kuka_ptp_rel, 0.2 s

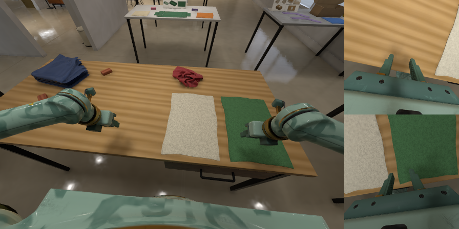R joints 47 69 -59 136 81 -99 -85, 377 -281 982, 34 0 -94, -2 -100 -1, 42. L joints 49 71 -61 136 81 -96 -87, 380 285 984, 35 0 -94, 1 -100 1, 43. Torso joints 393. Base. Camera 121 5 1422, 60 5 -80, 8 -100 0

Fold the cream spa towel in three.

R: PTP_REL {A1 -0.09, A2 0.20, A3 0.03, A4 0.16, A5 -0.09, A6 0.17, A7 -0.02}
L: PTP_REL {A1 0.01, A2 0.03, A3 -0.02, A4 0.21, A5 -0.01, A6 -0.14, A7 0.22}
SET_base({forward -5.0, left -22.3, turn_left -0.02})
